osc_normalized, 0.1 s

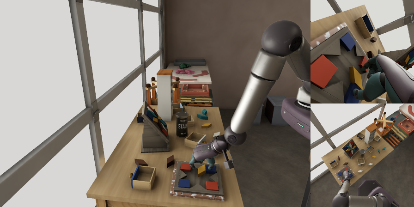R 500 42 36, -6 -38 -92, 99 -12 -1, 36, tips 14 12 124, 15 82 125, 6 44 74, -10 41 65, -22 39 59. Base. Camera 636 830 628, 6 -93 -35, -100 -5 -4

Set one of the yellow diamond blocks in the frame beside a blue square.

[0.001, 0.002, 0.009, 0.000, 0.000, 0.000, 0.27, 0.000, 0.000, 0.000, 0.000, 0.000, 0.000, 0.000, 0.000, 0.000, 0.000, 0.000, 0.000, 0.000, 0.000, 0.000, 0.000, 0.000, 0.000]
